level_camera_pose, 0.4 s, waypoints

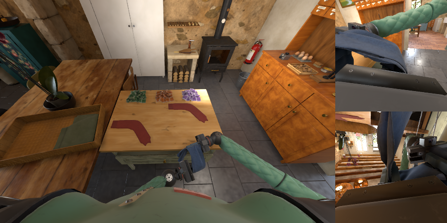R 133 707 290, -95 0 -32, 30 34 -89, 4. L 200 740 198, 94 0 35, 33 31 -89, 4. Base. Head 0 50. Camera 1610, 0 77 64, 100 0 0
R533677323405500468530534411004 L550685300594500535533531411004 B500500500 E500500

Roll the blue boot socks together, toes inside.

R535678320405500468531520407038 L550685299594500535533531411000
